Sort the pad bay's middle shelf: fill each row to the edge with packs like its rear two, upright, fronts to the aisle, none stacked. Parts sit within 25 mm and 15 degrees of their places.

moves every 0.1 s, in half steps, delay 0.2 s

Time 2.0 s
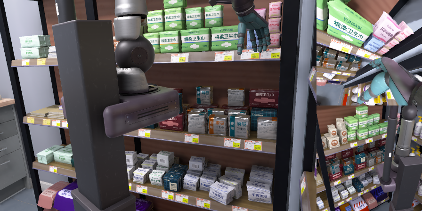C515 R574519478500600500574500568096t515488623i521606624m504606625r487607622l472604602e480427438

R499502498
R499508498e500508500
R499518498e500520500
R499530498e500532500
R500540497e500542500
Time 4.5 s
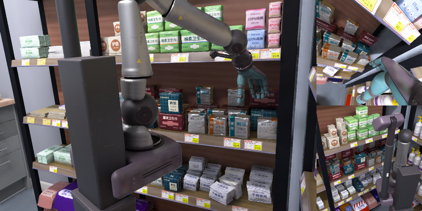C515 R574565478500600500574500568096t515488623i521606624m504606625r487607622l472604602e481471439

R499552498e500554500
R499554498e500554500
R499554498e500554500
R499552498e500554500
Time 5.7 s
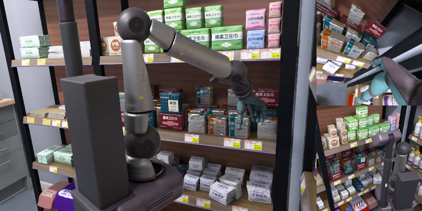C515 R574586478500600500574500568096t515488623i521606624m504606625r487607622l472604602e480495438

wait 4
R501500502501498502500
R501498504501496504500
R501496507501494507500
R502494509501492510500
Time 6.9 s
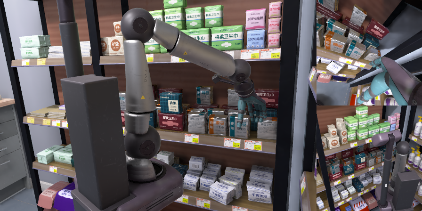C515 R575586480494600501570504571096t515488623i521606624m504606625r487607622l472604602e484495439

R503474513513482518500e541506483
R504466510514480517500e539506477
R504460507516480515500e539506472
R503454503517482514500e535506467
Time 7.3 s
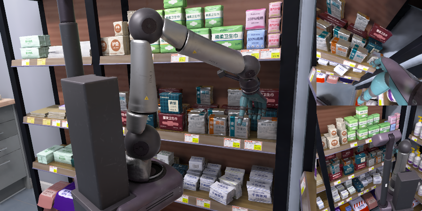C515 R575582483484599505562506578096t515488623i521606624m504606625r487607622l472604602e491496436

R502450499519482513500e531508463
R502446493520484511500e526508459
R501444489521484509500e520508459
R501444486518486506500e516508460
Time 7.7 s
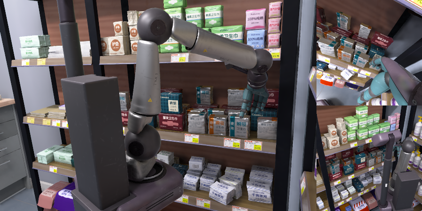C515 R575574484475596513553502585096t515488623i521606624m504606625r487607622l472604602e496497430

R498448486517488504500e511508464
R498456486513490502500e508506469
R497464487510492502500e506506476
R498476491507494502500
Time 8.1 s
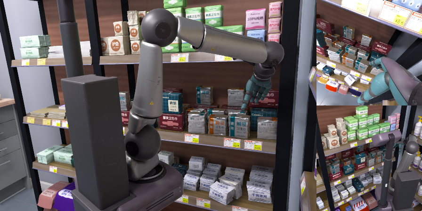C515 R575565482471593521546495589096t515488623i521606624m504606625r487607622l472604602e498498424

hold
hold
hold
hold
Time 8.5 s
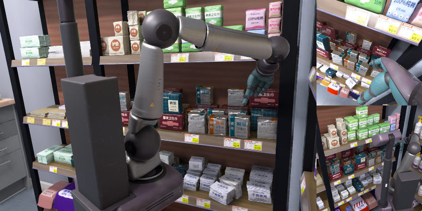C515 R575561481469592523543492590096t515488623i521606624m504606625r487607622l472604602e499499422

hold
R497500497
hold
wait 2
R499498498
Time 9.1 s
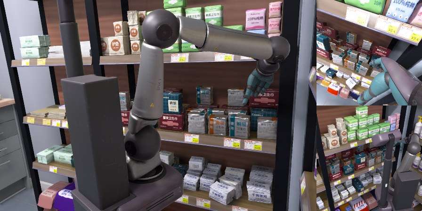C515 R575561481469592523543492590096t515488623i521606624m504606625r487607622l472604602e498499422

Re504504483
Re507510462
R499500498e513516441
Re516522430
Re521530424
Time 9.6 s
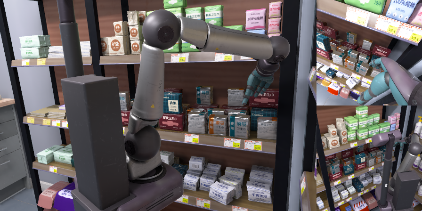C515 R575561481469592523543492590096t515488623i521606624m504606625r487607622l472604602e499500417

Re526536420
Re532544417
Re534550417
Re539556419
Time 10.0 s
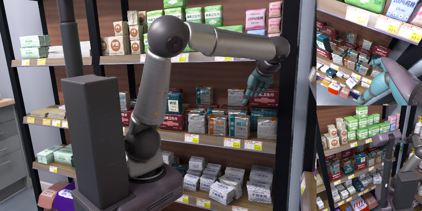C515 R575562481469592523543492590096t515488623i521606624m504606625r487607622l472604602e504505404

Re542562424
Re546568428
Re549574434
Re551578440
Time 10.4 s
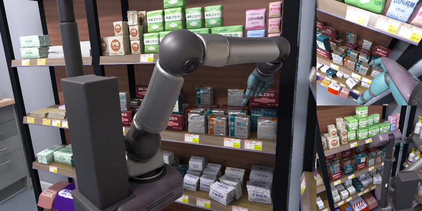C515 R575561481469592523543492590096t515488623i521606624m504606625r487607622l472604602e510515391

Re555584447
Re553580457
hold
hold
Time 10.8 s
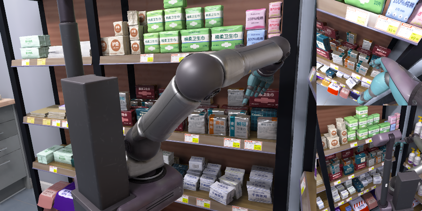C515 R575561481469592523543492590096t515488623i521606624m504606625r487607622l472604602e519529382

R497498500
hold
hold
hold
R487500506e500504497
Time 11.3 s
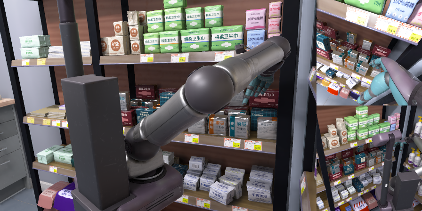C515 R575561481469592523543491590096t515488623i521606624m504606625r487607622l472604602e521532380

R473500515501500502500
R453500528
R436498539503500503500
R413500552502500506500
R398500562504500507500
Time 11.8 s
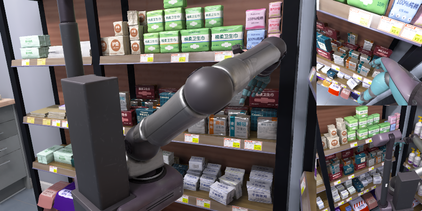C515 R570561484469592524543491590096t515488623i521606624m504606625r487607622l472604602e519531380

R384500568505498509500
R381500571505498509500
R380500572505498509500
R383500569505500509500
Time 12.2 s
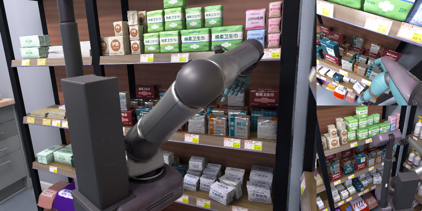C515 R553561495465590526543491590096t515488623i521606624m504606625r487607622l472604602e515527381

R395502562504500507500
R408502553504500507500
R432500540502500506500
R451500529
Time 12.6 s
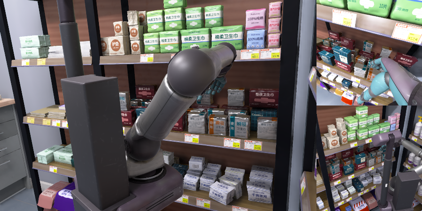C515 R535561506461588528543491590096t515488623i521606624m504606625r487607622l472604602e512521385

R472500516
hold
hold
hold
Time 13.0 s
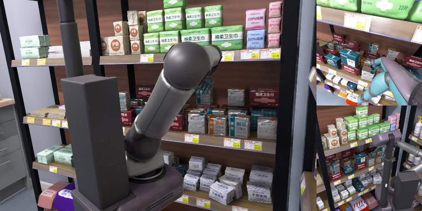C515 R527561511459587528543491590096t515488623i521606624m504606625r487607622l472604602e511519387

hold
R490498504
R478498508
R458498518
R442500524
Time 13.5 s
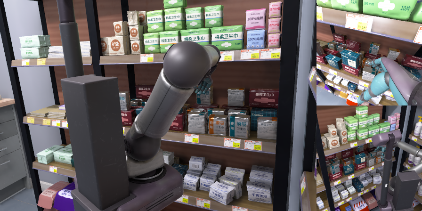C515 R525561512459587528543491590096t515488623i521606624m504606625r487607622l472604602e511519387

R421500534e491480521
R406500541e498480528
R393500548499500498500e506478534
R387498550e508476543
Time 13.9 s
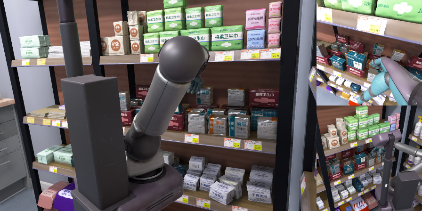C515 R514561518459587528543491590096t515488623i521606624m504606625r487607622l472604602e509515390

R384498553e505470551
R384498553e501468560
R386498551500498500500e494464563
R390498547e488466566
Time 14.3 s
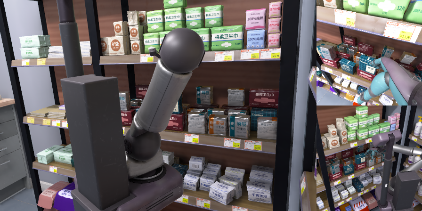C515 R495561527460587528543492590096t515488623i521606624m504606625r487607622l472604602e510510399

R403498541502500499500e483468560
R418498534e486474554
R439498524500500500500e490480543
R456498517500500500500e493488532
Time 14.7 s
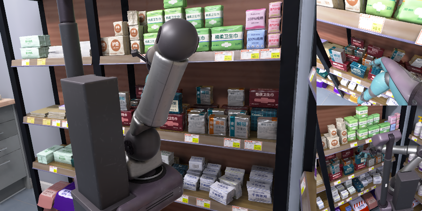C515 R478561535461588527543491590096t515488623i521606624m504606625r487607622l472604602e507505409

R477498510
R490498504
hold
hold
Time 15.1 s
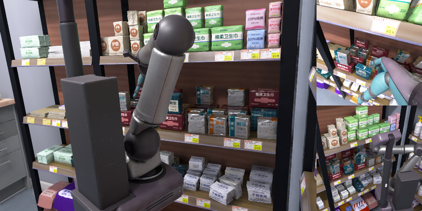C515 R472561537461588527543491590096t515488623i521606624m504606625r487607622l472604602e507503413

hold
hold
hold
R503498497
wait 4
